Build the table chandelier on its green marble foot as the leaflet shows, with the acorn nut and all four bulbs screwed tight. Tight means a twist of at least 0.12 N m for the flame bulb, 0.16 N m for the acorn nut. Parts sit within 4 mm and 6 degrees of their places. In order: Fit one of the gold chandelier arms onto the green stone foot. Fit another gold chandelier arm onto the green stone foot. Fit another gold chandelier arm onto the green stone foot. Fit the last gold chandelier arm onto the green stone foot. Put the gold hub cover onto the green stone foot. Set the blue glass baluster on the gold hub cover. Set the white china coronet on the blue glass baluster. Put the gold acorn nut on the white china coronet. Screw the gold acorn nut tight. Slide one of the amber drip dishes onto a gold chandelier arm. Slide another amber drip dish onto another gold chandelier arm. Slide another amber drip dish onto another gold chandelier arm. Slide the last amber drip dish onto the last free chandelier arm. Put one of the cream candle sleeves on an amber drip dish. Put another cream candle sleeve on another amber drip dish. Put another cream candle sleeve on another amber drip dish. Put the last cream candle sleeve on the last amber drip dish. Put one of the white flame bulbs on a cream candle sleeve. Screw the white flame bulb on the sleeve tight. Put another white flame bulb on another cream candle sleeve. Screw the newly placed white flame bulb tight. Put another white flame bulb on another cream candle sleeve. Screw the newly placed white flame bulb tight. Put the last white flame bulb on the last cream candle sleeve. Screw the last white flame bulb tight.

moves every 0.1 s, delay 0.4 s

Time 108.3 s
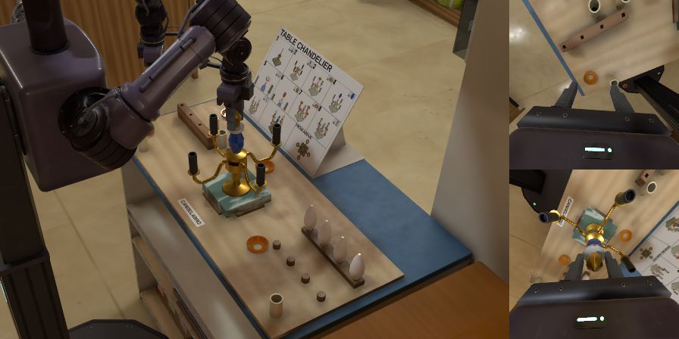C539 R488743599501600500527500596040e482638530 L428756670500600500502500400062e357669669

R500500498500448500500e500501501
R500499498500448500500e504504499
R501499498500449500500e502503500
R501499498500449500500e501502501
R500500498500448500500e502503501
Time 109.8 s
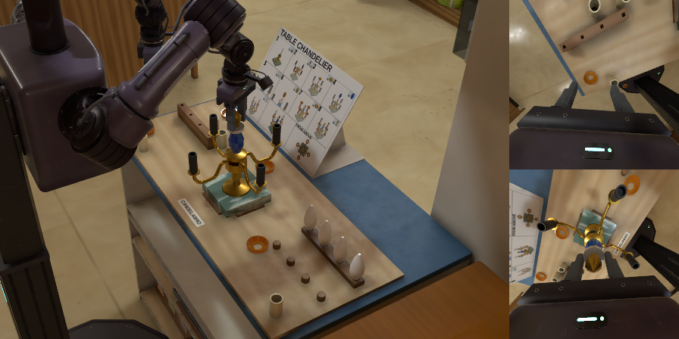C539 R489743599500600500459500409040e480635530 L428756670500600500503500400062e357670669

hold
hold
R500500498500500500460
hold
hold
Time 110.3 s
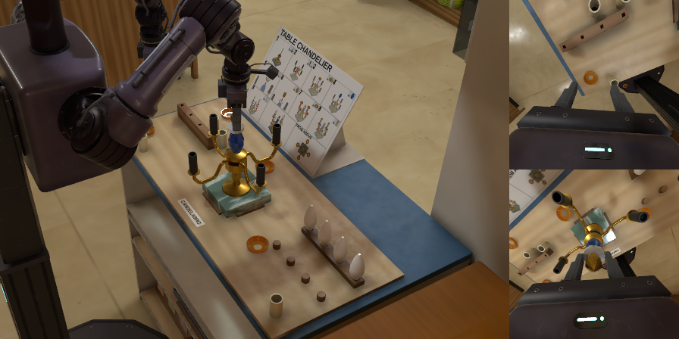C539 R489743599499600500505500400040e478634531 L428756670500600500502500400062e357670669

hold
hold
hold
hold
R499499497500506500500
R499499497500516500500
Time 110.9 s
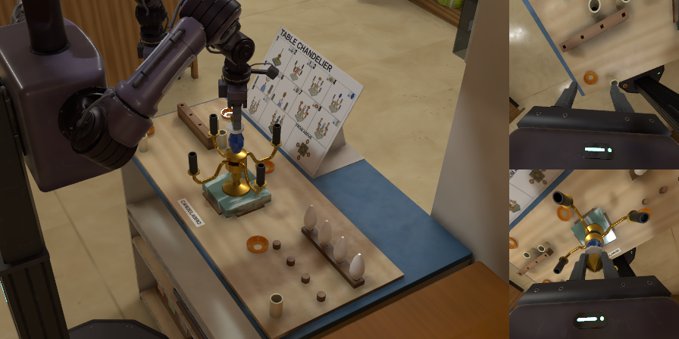C539 R489743600499600500505500400027e478634531 L428756670500600500502500400062e357670669

R499499497500528500500
R499499497500540500500
R499499497500548500500
R499499497500551500500
R499499497500551500500
R499499497500551500500
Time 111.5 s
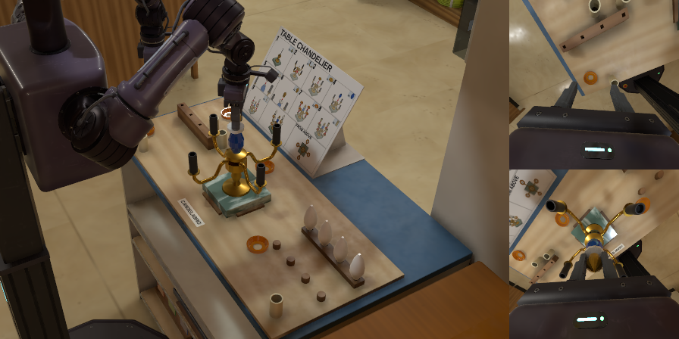C539 R489743599500600500481500402027e481636530 L428756670500600500502500400062e357670669

R499499497500552500500
R499499498500552500500
R499499498500552500500
R499499498500552500500
R499499498500552500500
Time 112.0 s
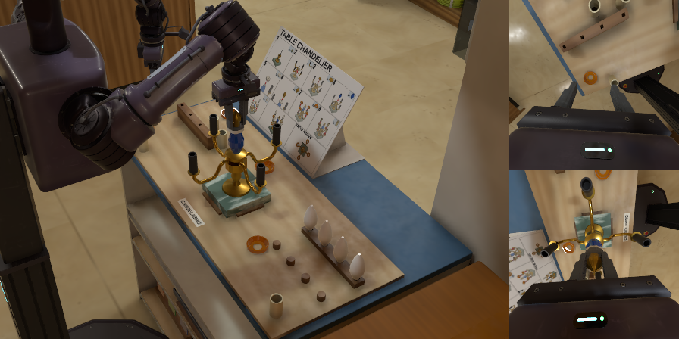C539 R488743599500600501409500459027e488643528 L428756670500600500502500400062e357670669

R499499499500552500500e504509503
R500499499500552500500e499501505
R500499499500552500500e497498505
R500499499500552500500e498500504
R500499499500552500500e498500504
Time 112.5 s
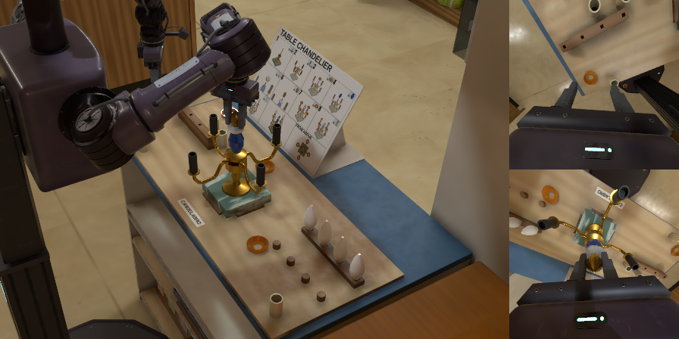C539 R488743599500600500417500555027e493651527 L428756670500600500502500400062e357670669

R501499498500551500500e498500504
R501499498500552500500e498500504
R501499498500552500500e499501504
R501499498500552500500e497499505
R501499498500552500500
